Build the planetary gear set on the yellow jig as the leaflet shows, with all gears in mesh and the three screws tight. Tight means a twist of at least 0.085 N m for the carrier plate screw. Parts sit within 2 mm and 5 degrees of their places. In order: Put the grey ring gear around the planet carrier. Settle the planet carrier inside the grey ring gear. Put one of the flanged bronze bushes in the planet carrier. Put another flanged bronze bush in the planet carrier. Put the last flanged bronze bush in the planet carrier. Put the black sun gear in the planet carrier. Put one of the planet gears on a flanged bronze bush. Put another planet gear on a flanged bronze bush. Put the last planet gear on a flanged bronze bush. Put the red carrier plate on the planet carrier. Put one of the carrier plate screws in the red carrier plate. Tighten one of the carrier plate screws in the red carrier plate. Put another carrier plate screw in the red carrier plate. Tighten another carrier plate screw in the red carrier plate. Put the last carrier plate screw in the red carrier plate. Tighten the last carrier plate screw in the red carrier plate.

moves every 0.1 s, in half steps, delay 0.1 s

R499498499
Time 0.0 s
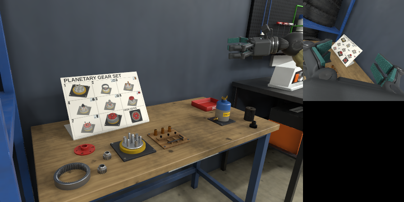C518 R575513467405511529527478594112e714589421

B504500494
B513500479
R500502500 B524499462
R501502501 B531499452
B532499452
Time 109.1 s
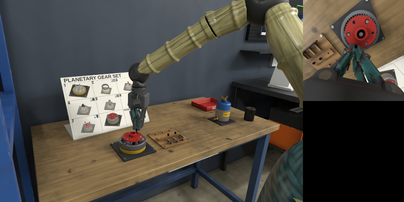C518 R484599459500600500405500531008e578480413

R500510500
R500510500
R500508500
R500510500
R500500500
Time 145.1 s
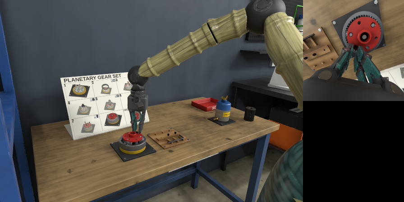C518 R483602459500600499400500502014e583486422

R496500499500484500500
R511500500500570500500e488472467
R520500497500608500500e479458445
R520498495500614500500e470454432
R519498490500616497500e463454425
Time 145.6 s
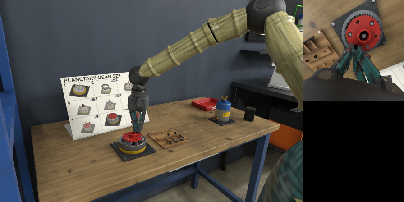C518 R484602459499600499404500530009e583485422

R516498485500616497500e454458422
R513498482500614497500e450464417
R509498483500598497510e453474426
R501498496499516499506
R494498511500430500500
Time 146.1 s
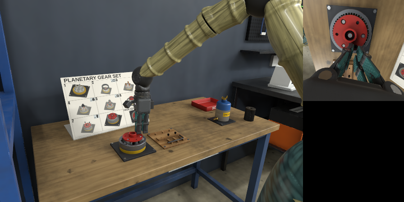C518 R488602455500600500469500595019e571475401

R493502521500392500500e544532577
R487502515500386500500e546540584
R480500508500386500500e539544577
R480500505500386500500e533546568
R480500503500386500500e529548564
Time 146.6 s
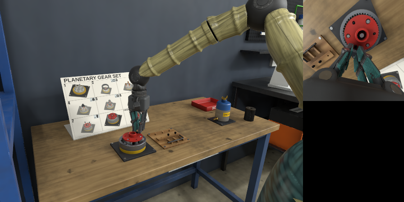C518 R484602458500600499403500524014e581483419

R482500498499402501486
R496500499499484501500
R511500500500570500500e486470463
R520496497501608499500e477454442
R520496495501614499500e468452433
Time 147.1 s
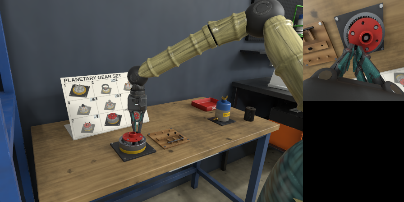C518 R484602459499600499402500519009e583486422

R520496489500616497500e463454427
R516496485500614497500e457460422
R513496482499614499500e450464417
R509496483499598499510e453472426
R501496496499516499506e490496487
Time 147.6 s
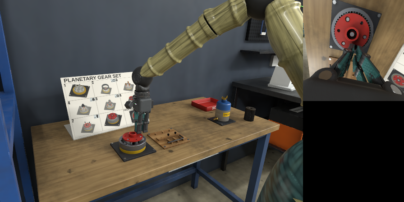C518 R488602456499600499461500592008e574477405

R494498511500430500500e533520551
R491502520500394500500e547534580
R487502515500386500500e544540580
R480500508500386500500e539542574
R480500505500386500500e532546570
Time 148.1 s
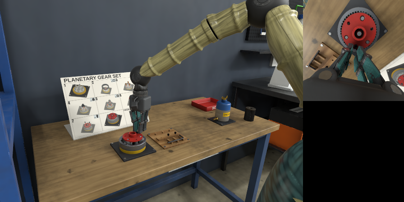C518 R485601458500600499410500544015e580481415

R480502503500386500500e529546564
R482502498500402503486e522542551
R496500499500482500500e506508509
R513498499500570500500
R520498497500608500500e477454442
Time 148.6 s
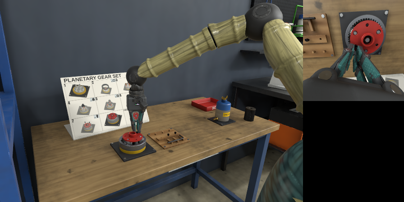C518 R482602459500600499401500487009e585491428

R521498493500616500500e468452433
R519498490500616497500e461454426
R517498486499616496500e454460422
R513498482500616497500e450464417
R510498482500606497500
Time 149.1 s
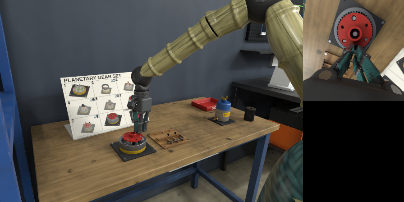C518 R487602456499600499443500582009e577479410

R506498489499566499500
R501498496499522499500
R501498499
R501498499500500500500
hold
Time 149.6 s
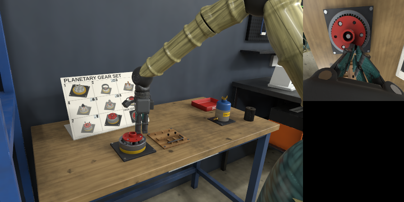C518 R488602455500600499480501598008e570475399

R501498501500490500510
R498498507500450500506
R494498514500406500500e546524570
R490502518500388500500e553536586
R486502517500386500500e547540583
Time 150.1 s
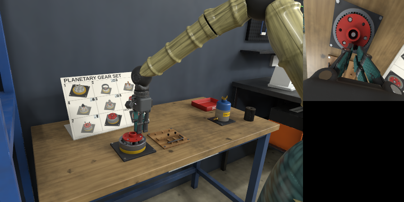C518 R487601457500600500437500578014e575477407

R481500510500386500500e539544574
R479500504499386501500e533546568
R479502501499386501500e529548564
R483500500501402501486e522540551
R496500499500476500500
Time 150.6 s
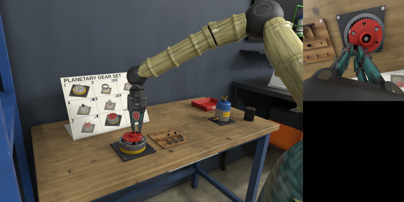C518 R482602459500600499402500482014e585489427

R510498499500554500500
R517498497500590500500e482462453
R516498496500592500500e479464453
R511498497499558499500
R504498499500520497500
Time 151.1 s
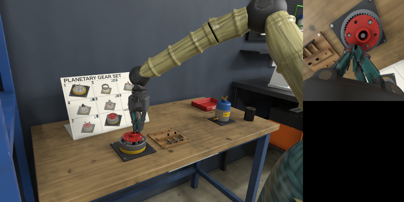C518 R484602458499600499405499531008e583485421

hold
hold
R501498499500510500500
R504498499500520500500
R504498499500522500500
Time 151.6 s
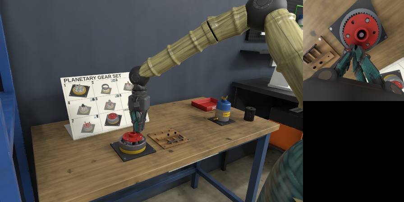C518 R485602458500600499408500539008e581483419

R503500497500522500500
R503500497500524500500
R503500497500524500500
R503500497500524500500
R503500497500522500500e494494489
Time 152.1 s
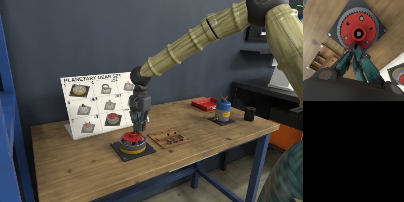C518 R486602458499600499418500558008e579481415

R503498497500514497500
hold
R500500500500502500500
hold
hold
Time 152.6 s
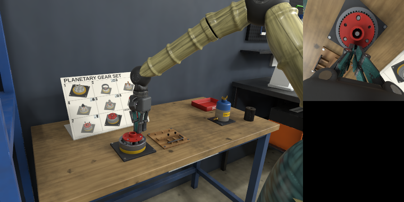C518 R486602457500600499424500565009e578480413

R500500500500500500510
R500500500500500500508
hold
hold
R499496499
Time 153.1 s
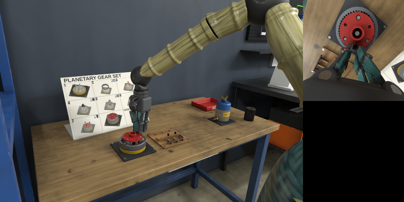C518 R486602458500600499424500565017e578480413

R501482499500498500500
R503468500500492500500
R514466506500470500500
R527474513500446500500e555508533
R537486520500426500500e570520552
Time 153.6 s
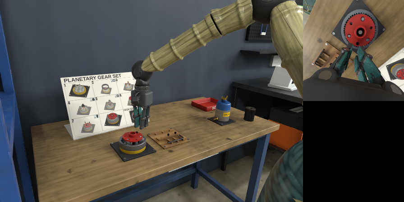C518 R488596458500600499414500551017e582479414

R542492523500412500500e576528560
R541496522500404500500e574532559
R537498520500402500500e570538557
R537502520500402500500e566542553
R537504520500404500500e563544550
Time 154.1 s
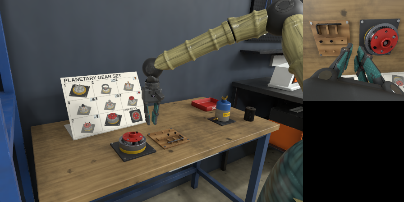C518 R499594464500600500405500468017e602486429

R538506519500404500500e560546547
R537512517501404499500e556546543
R532520516501410499500e546546539
R525524514500422500500e538544533
R518524510500438500500e527536527
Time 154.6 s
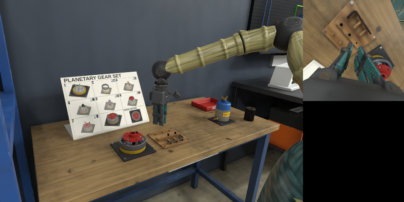C518 R509597470500600500465500406017e618499441

R511524506500454500500
R504520501500468500500
R503516500500478500500
R501512499500486500500
R500508500500492500500
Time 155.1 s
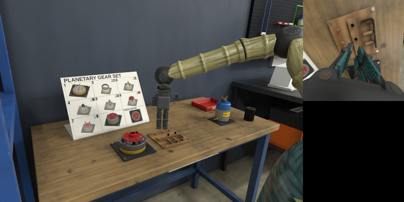C518 R511603471500600500500500400017e623506446

hold
hold
hold
R507510499
R516522499
R516530499
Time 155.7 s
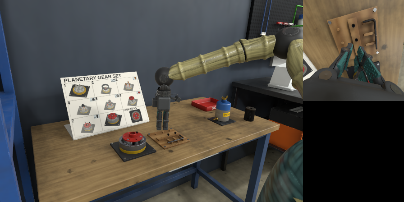C518 R512605471500600500502500400017e624507447

R511530500e506516509
R504526499
R501518499
R499508499
R499502499
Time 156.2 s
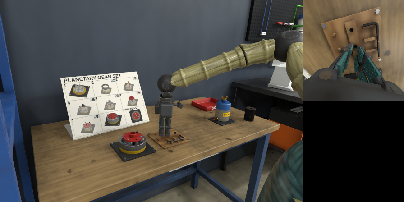C518 R514612471500600500502500400017e624510448

hold
hold
R501500501
R501500501500498500483
hold
hold
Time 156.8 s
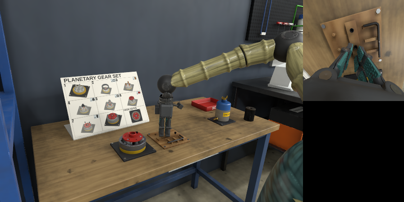C518 R514612471500600500503500400011e624510449

hold
R499496499
R500480500
R499462499
R492442494501500501500e507482487
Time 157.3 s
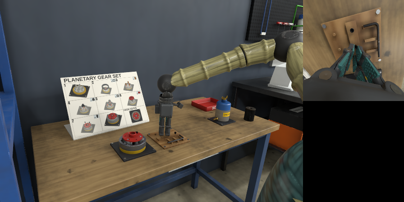C518 R514611471500600500503500400008e625509448

R480428488503496503500e504476484
R458426477506494506500e489470480
R433432462508492509500e468468478
R412452449507490507500e442472481
R399472442503490506500e422482486
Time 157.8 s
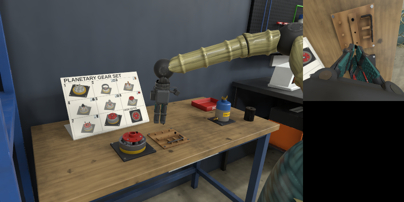C518 R506593466495600504507504400008e622502443

R395490441499490501500e407492490
R396500442497490500500e401500490
R402510442496490496500e397508492
R412516447494492491500e398516490
R431522461493494493500
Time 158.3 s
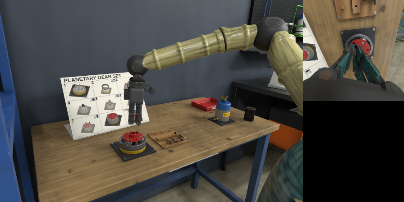C518 R478590450495600503517504401008e597500440

R452526474496496496500
R475524486
R489520491500500500500
R496514496
R499510499
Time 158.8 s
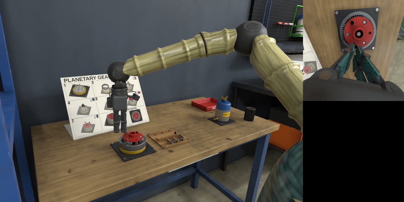C518 R466596443500600500520500402008e581504439

hold
hold
hold
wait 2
R499500501
R500504506
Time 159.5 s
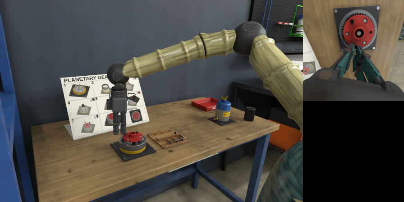C518 R466597443500600500520500402008e581504439

R500506508
R501508507501500499500
R501508504
R500510500
R500510500
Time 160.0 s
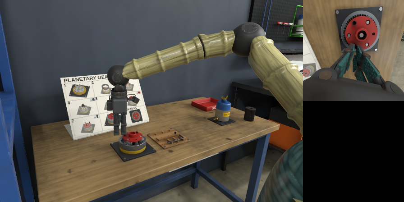C518 R466599445500600500520500402008e581505439

R500510500
R500508500
R500508500
hold
R500500500
hold
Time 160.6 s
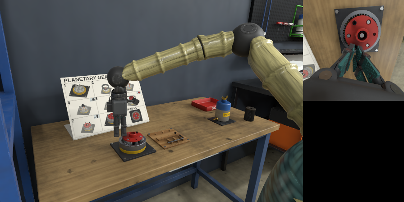C518 R466601445501600500520500402008e580505439

hold
hold
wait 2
R500500500500500500510
R500500500500500500506
hold
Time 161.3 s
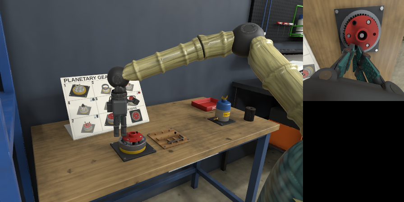C518 R466601445500600500520500402009e580505439

hold
R499500499
R499506499
R500510500
hold
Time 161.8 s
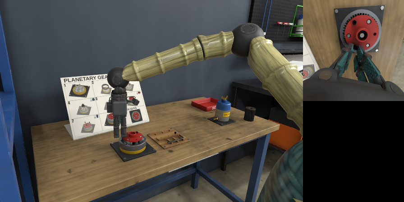C518 R466602445500600500520500402014e580506439

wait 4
R500500500
R500496500500506500486
R500496506500538500500
R500498511500572500500e489476477
R501498516501588499500e486472472
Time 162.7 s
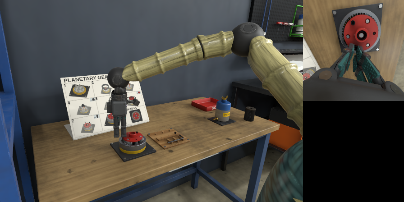C518 R466602446500600500508500400009e579504438

R503498514501590499500e485466467
R505496514503590500500e486464463
R507496510503576500510e489468466
R500498500501504499506e499496496
R493498490501426499500e510526527
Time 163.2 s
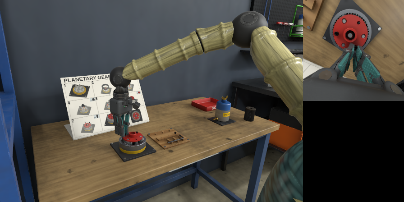C518 R467601449500600500433500426019e576497431

R492502486500392500500e514540540
R496500482500386500500e516540540
R499500479500386500500e518540538
R503500480499386499500e519540537
R509500483499386499500e521540536
